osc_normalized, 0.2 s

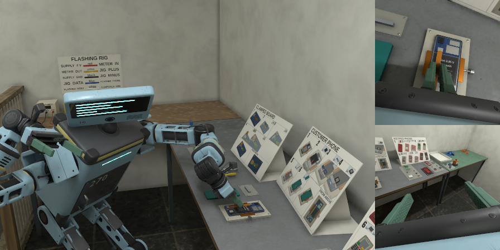R 375 -378 1171, 95 6 -30, 17 -92 35, 110. L 668 167 833, 44 45 -78, 72 -70 0, 10. Base. Camera 1224 -974 1540, -55 79 -29, 83 56 -3

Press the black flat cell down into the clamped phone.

[0.000, 0.000, 0.000, 0.000, 0.000, 0.000, -1.00, -0.003, -0.001, 0.031, 0.000, 0.000, 0.000, 1.00, 0.000, 0.000, 0.000]
